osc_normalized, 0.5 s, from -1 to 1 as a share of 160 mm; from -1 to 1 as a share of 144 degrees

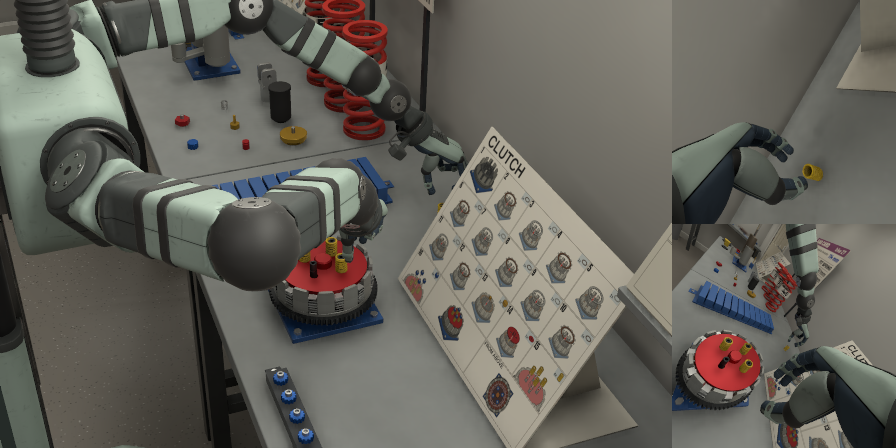R 416 -157 192, -2 19 -98, 63 76 13, 29, tips 12 18 105, 20 60 106, 5 61 106, -8 34 55. L 687 119 62, 1 0 -100, -97 26 -1, 30, tips 13 -18 104, 20 -60 105, 5 -61 106, -8 -34 55. Base. Camera 7 -1276 1054, 27 78 -57, 94 -33 -1

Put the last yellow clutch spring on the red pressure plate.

[0.000, 0.000, 0.000, 0.000, 0.000, 0.000, 0.27, 0.000, 0.000, 0.000, 0.000, 0.000, 0.000, 0.000, 0.000, 0.000, 0.000, 0.000, 0.000, -0.004, -0.012, -0.202, 0.000, 0.000, 0.000, 0.37, 0.001, -0.023, 0.000, 0.000, 0.016, 0.000, 0.000, 0.025, 0.000, 0.000, 0.000, 0.000, 0.000, 0.000, 0.000]
